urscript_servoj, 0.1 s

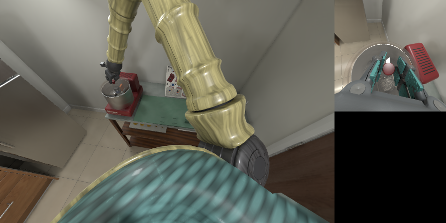R joints 132 7 9 98 23 6 141, 928 -177 323, 64 11 -76, 19 -98 1, 30. Torso joints 799. Base. Head -39 52. Camera 108 -48 840, 47 -39 -79, -64 -77 0
servoj([2.3045, 0.1210, 0.1526, 1.7126, 0.4056, 0.1089, 2.4681])
rq_move(186)
set_torso([0.799])
set_base([0.000, 0.000, 0.0000])
set_head([-0.6891, 0.9098])

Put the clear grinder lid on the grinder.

servoj([2.2951, 0.1299, 0.1593, 1.7149, 0.4014, 0.1237, 2.4630])
rq_move(255)
set_base([0.000, 0.000, 0.0001])
